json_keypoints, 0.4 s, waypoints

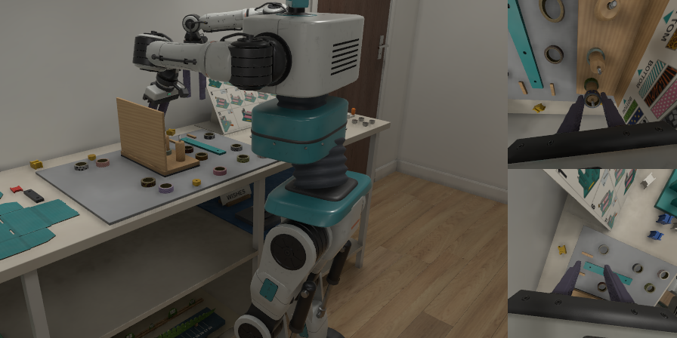R 610 -260 977, 0 0 -100, -100 -4 0, 56. L 622 -35 903, 41 2 -91, -4 100 0, 41. Base. Camera -456 1039 1359, 49 -79 -38, -85 -53 2
{"right": {"points": [610.3, -260.0, 1097.5, 647.9, -258.6, 977.4, 572.3, -262.0, 977.5]}, "left": {"points": [572.5, -36.8, 1012.7, 620.8, -4.2, 903.5, 623.5, -64.9, 903.5]}, "base": [0.0, 0.0, 0.000]}

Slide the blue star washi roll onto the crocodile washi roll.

{"right": {"points": [610.2, -259.8, 1097.3, 647.8, -258.4, 977.2, 572.2, -261.8, 977.3]}, "left": {"points": [572.5, -35.6, 975.8, 620.8, -5.2, 866.6, 623.3, -61.5, 866.5]}, "base": [-0.2, 0.0, 0.000]}
